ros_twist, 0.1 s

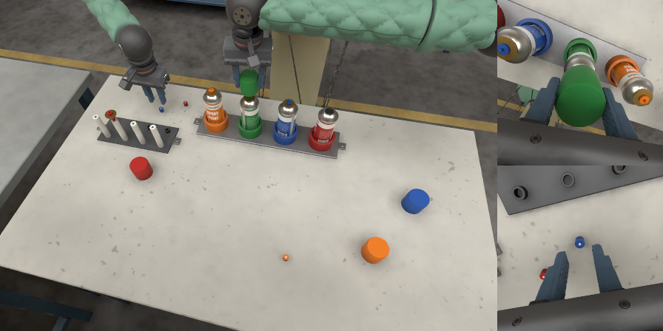R 514 -486 57, 0 0 -100, -15 -99 0, 30. L 579 -181 203, 0 0 -100, 0 -100 0, 49. Base. Camera 1180 -114 764, -52 -7 -85, -9 100 -3

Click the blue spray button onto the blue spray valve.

right_twist: {linear: {x: 0.003, y: 0.000, z: -0.033}, angular: {x: 0.00, y: 0.00, z: 0.00}}
right_gripper: {position: 0.030}
left_twist: {linear: {x: 0.000, y: -0.002, z: -0.043}, angular: {x: 0.00, y: 0.00, z: 0.00}}
left_gripper: {position: 0.046}
cmd_vel: {linear: {x: 0.000, y: 0.000}, angular: {z: 0.00}}
